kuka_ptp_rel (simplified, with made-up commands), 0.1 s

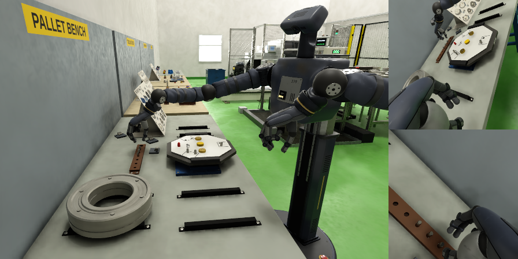R joints 70 23 -58 50 43 -62 30, 768 -242 68, 0 0 -100, 99 -11 0, 25, tips 15 27 124, 24 67 125, 6 67 125, -10 40 66, -21 39 60. L joints 74 84 -64 116 108 -65 -25, 442 311 192, 0 0 -100, -57 82 0, 23, tips 15 -28 124, 24 -66 125, 7 -66 125, -10 -40 66, -21 -39 60. Torso joints 691. Base. Camera 910 802 463, -36 -88 -32, -93 38 0

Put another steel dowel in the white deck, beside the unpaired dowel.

R: PTP_REL {A1 -0.49, A2 -0.56, A3 -0.11, A4 -1.19, A5 -0.28, A6 0.93, A7 -0.26}
R: GRIP(25.1)
L: GRIP(22.8)
